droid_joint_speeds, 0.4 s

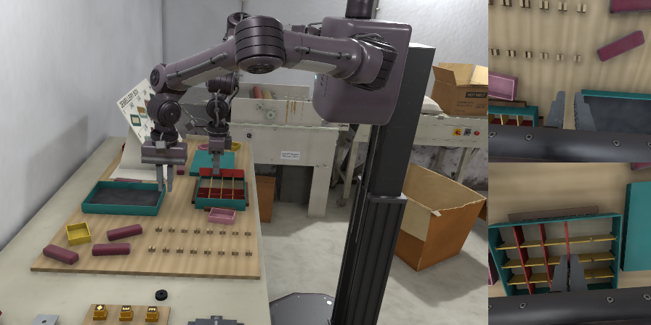R joints 97 9 -119 96 -62 4 -5, 430 -10 87, 0 -1 -100, 0 -100 1, 2. L joints 101 29 -122 80 -65 14 50, 556 199 124, 0 0 -100, 100 -1 0, 13. Torso joints 837. Base. Camera 390 1134 592, -4 -92 -38, -100 2 6

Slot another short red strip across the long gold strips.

[-0.04, -0.02, -0.01, -0.02, 0.02, -0.03, 0.00, 1.00, 0.00, 0.00, 0.00, 0.00, 0.00, 0.00, 0.00, 0.89, 0.000, 0.000, 0.000, 0.000]
